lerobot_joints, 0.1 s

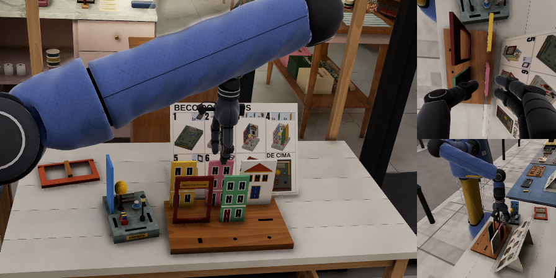R joints -25 111 3 99 -63 15 111, 588 -752 210, 0 0 -100, 100 -6 0, 32, tips 0 -28 176, 15 26 178, -15 26 178. Torso joints 771. Base. Camera -678 -368 993, 84 -23 -49, -21 -97 8
{"j1.pos": -24.9, "j2.pos": 111.1, "j3.pos": 2.5, "j4.pos": 99.4, "j5.pos": -63.5, "j6.pos": 14.7, "j7.pos": 111.5, "grip.pos": 21, "thumb_x.pos": 0.0, "thumb_y.pos": -28.0, "thumb_z.pos": 176.3, "index_x.pos": 15.2, "index_y.pos": 26.2, "index_z.pos": 178.0, "middle_x.pos": -15.2, "middle_y.pos": 26.4, "middle_z.pos": 178.1, "t1.pos": 770.8, "forward.pos": 0.0, "left.pos": 0.0, "turn_left.pos": 0.0}

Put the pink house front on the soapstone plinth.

{"j1.pos": -25.4, "j2.pos": 111.1, "j3.pos": 2.7, "j4.pos": 99.3, "j5.pos": -63.2, "j6.pos": 14.5, "j7.pos": 111.5, "grip.pos": 20, "thumb_x.pos": 0.0, "thumb_y.pos": -26.0, "thumb_z.pos": 176.3, "index_x.pos": 15.2, "index_y.pos": 23.7, "index_z.pos": 177.9, "middle_x.pos": -15.2, "middle_y.pos": 23.9, "middle_z.pos": 178.1, "t1.pos": 770.7, "forward.pos": 0.0, "left.pos": 0.0, "turn_left.pos": 0.0}
